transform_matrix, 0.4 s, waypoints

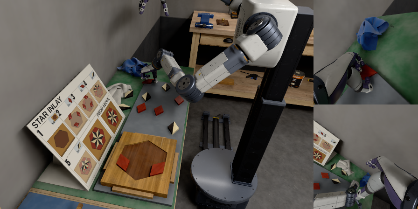R 516 70 444, 0 0 -100, 100 0 0, 96, tips 15 -12 123, 21 106 124, 4 106 125, -13 107 122, -28 104 102. L 557 -52 14, 0 0 -100, -93 38 0, 24, tips 16 -20 106, 17 -73 107, 6 -44 74, -10 -40 66, -21 -39 60. Camera 305 1139 711, 13 -80 -58, -98 -19 4
right matrix: 0.000 1.000 0.000 0.516 1.000 0.000 0.000 0.070 0.000 0.000 -1.000 0.444; gripper: 0.096; thumb: 0.015 -0.012 0.123; index: 0.021 0.106 0.124; middle: 0.004 0.106 0.125; ring: -0.013 0.107 0.122; little: -0.028 0.104 0.102
left matrix: -0.375 -0.927 0.000 0.557 -0.927 0.375 -0.003 -0.052 0.003 -0.001 -1.000 0.014; gripper: 0.024; thumb: 0.016 -0.020 0.106; index: 0.017 -0.073 0.107; middle: 0.006 -0.044 0.074; ring: -0.010 -0.040 0.066; little: -0.021 -0.039 0.060

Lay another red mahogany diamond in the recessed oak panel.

right matrix: 0.000 1.000 0.000 0.516 1.000 0.000 0.000 0.070 0.000 0.000 -1.000 0.443
left matrix: -0.391 -0.920 0.000 0.557 -0.920 0.391 -0.003 -0.049 0.002 -0.001 -1.000 0.029; gripper: 0.009; thumb: 0.016 -0.024 0.105; index: 0.017 -0.069 0.106; middle: 0.006 -0.044 0.069; ring: -0.010 -0.040 0.062; little: -0.021 -0.039 0.056
